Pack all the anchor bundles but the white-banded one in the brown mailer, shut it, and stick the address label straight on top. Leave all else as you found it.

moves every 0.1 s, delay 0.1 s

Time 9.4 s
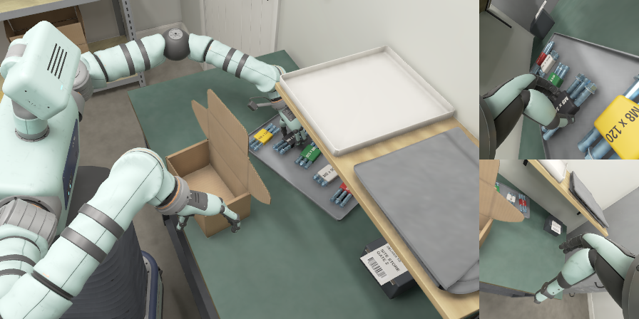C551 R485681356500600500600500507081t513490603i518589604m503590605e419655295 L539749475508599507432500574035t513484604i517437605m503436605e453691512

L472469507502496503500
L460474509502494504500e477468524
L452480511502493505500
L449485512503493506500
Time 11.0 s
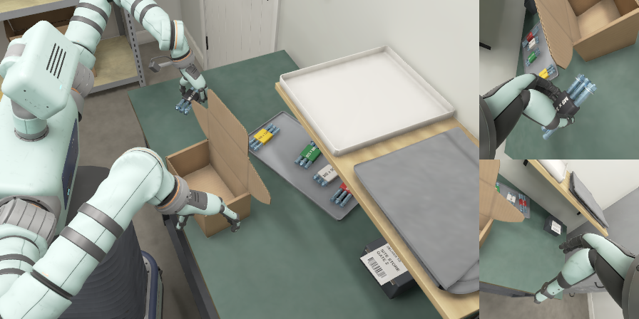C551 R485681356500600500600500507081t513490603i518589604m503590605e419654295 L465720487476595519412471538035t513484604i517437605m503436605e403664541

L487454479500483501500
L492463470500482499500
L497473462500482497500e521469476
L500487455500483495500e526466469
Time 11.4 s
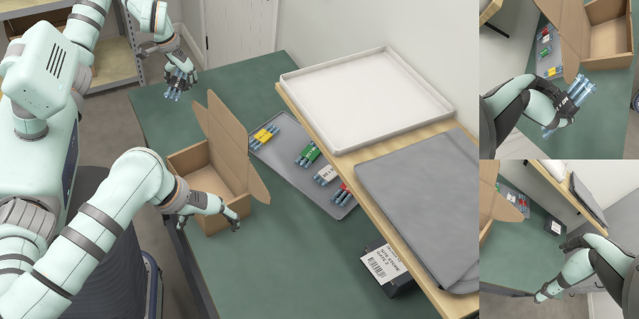C551 R485681356500600500600500507081t513490603i518589604m503590605e419654295 L457700478470595511406469512035t512484604i517437605m503436605e406656537

L502499450500484493500e530467461
L505509450501485493500
L508516451502485493500
L512519453502485492500
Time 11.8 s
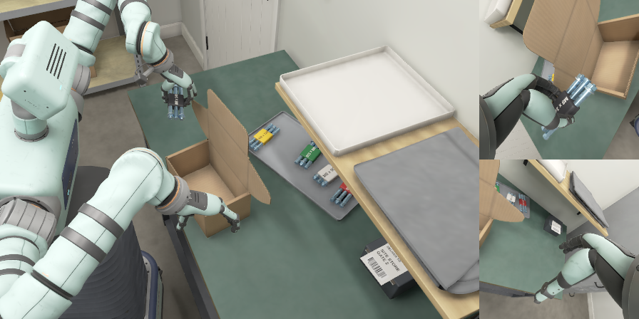C551 R485681356500600500600500507081t513490603i518589604m503590605e419655295 L459699457477597506403478488035t512484604i517437605m503436605e419641520

L515521455502486492500
L518522458502486492500
L522522460502485492500
L523519466502486493500
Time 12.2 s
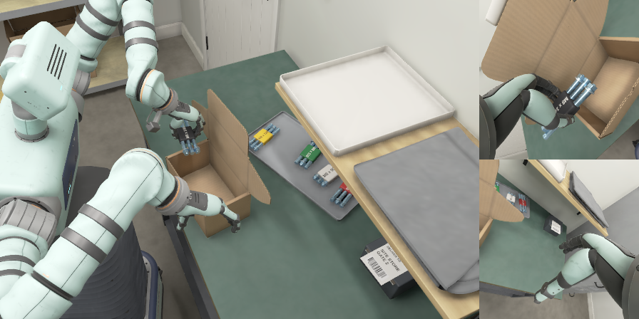C551 R485681356500600500600500507081t513490603i518589604m503590605e419655295 L467709436487599507407490465035t513484604i517437605m503436605e432633492

L522515474502488494500
L516510483501492496500
L509505491500495497500
L503501497
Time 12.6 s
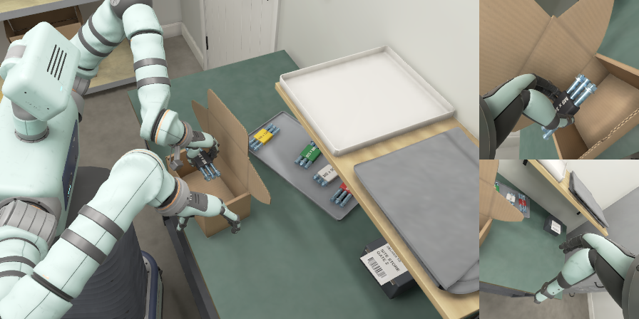C551 R485681355500600500600500507081t513490603i518589604m503590605e419655295 L477716424493599509414499448035t512484604i517437605m503436605e439635470

hold
hold
hold
hold
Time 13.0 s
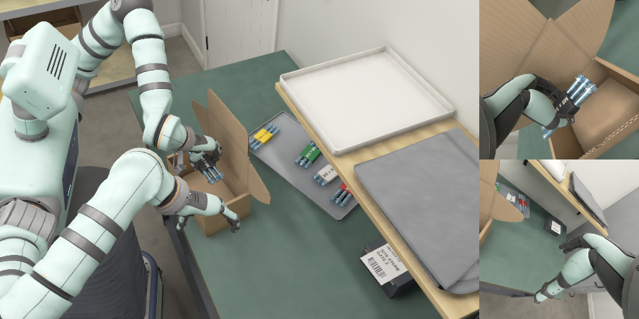C551 R485681356500600500600500507081t513490603i518589604m503590605e419655295 L478717423495599509415500447035t512484604i517437605m503436605e439636468

hold
L499498502
Lt501467488m501513496
L499498502
hold
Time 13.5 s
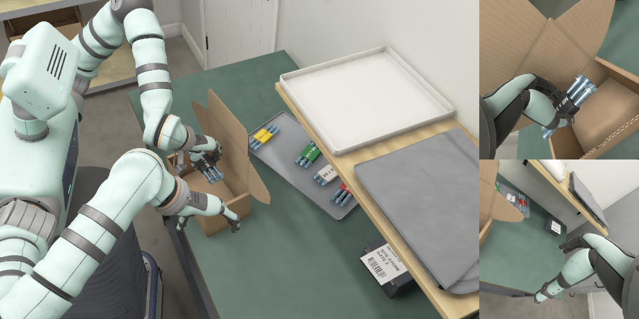C551 R485681356500600500600500507081t513490603i518589604m503590605e419655295 L479717423495599508415500447035t512484604i517437605m503436605e439636469

hold
L499507501501500500500
L500518501502500501500
L500530501502500501500t504467488i500521494
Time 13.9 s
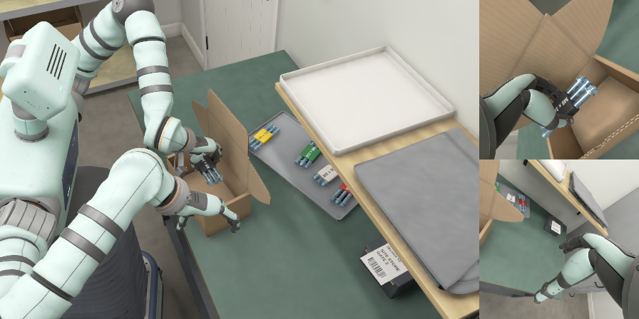C551 R485681356500600500600500507081t513490603i518589604m503590605e419655295 L479720424494599510415500447035t510484604i517437605m504436605e440636468

L500539501502500501500
L500543502502500501500e521528487
L500543502502500501500
L500537502501501501500
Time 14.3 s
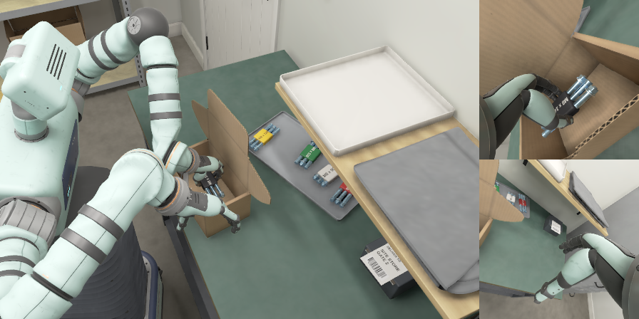C551 R485681356500600500600500507081t513490603i518589604m503590605e419654295 L479738424492599513415500447035t510484604i519437605m504436605e447646462

L499528501501501501500t505467488
L499517501
L499509501
hold
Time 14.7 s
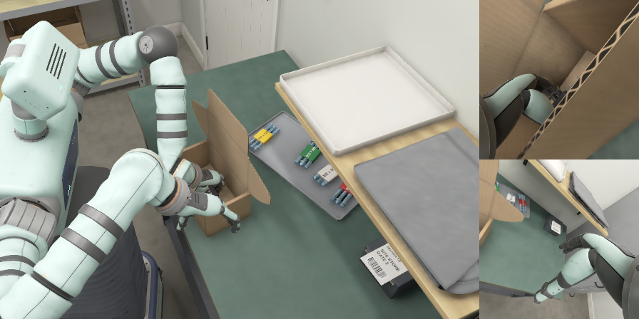C551 R485681356500600500600500507081t513490603i518589604m503590605e419654295 L480750424491598515415500447035t511484604i519437605m504436605e452654458

hold
L499498501
Lt505467488i498521494
Lt504474493i498516496m500510497
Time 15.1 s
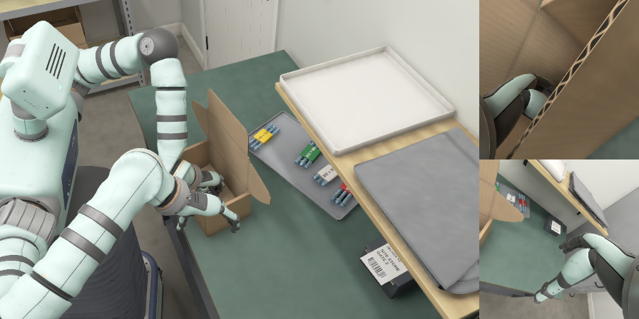C551 R485681356500600500600500507081t513490603i518589604m503590605e419654295 L479751424491598515415500447035t512484604i519437605m504436605e453655458

Lt501491498i500506499m500503499
L499497501t499500500i501500500m500499500
Lt499501500i501499500m500498500
L499497501t499501500i501498500m500498500
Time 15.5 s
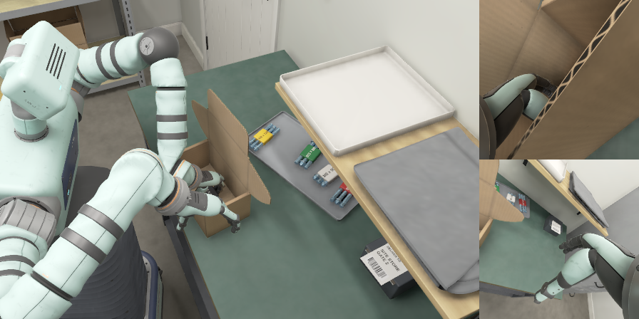C551 R485681356500600500600500507081t513490603i518589604m503590605e419654295 L479751424491598515415500447038t512486605i518436605m504435605e453655458

Lt499501500i500498500m500498500
Lt500506499i500495500m500495500
Lt500507500i499494500m500495500
Lt501504500i499497500m500497500
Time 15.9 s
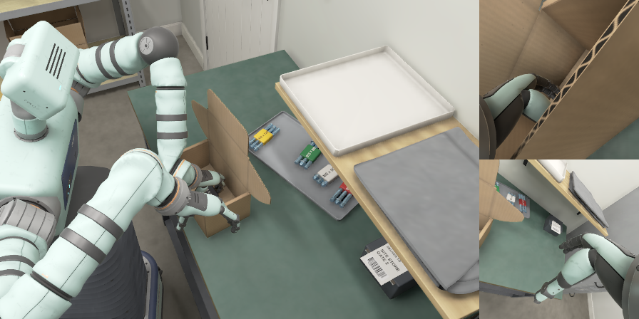C551 R485681356500600500600500507081t513490603i518589604m503590605e419654295 L479751424491598515415500447046t512490604i519432605m504431605e453655458

L499497501
L498489501t501499500m500501500
L498478501499500499500
L498465500497500498500
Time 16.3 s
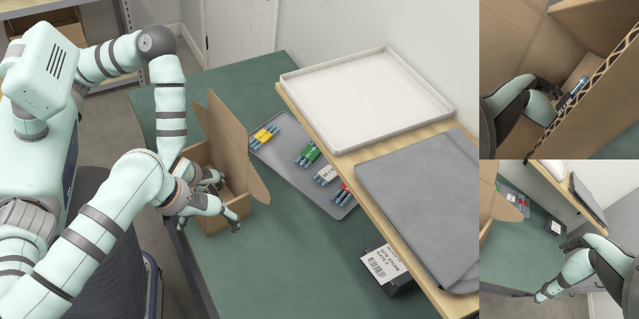C551 R485681356500600500600500507081t513490603i518589604m503590605e419654295 L479748424491599514415500447050t512492604i518430605m504429605e452654458

L498453501497500498500
L498447501497500498500
L496447502497500499500e482475523
L488452510496504501500
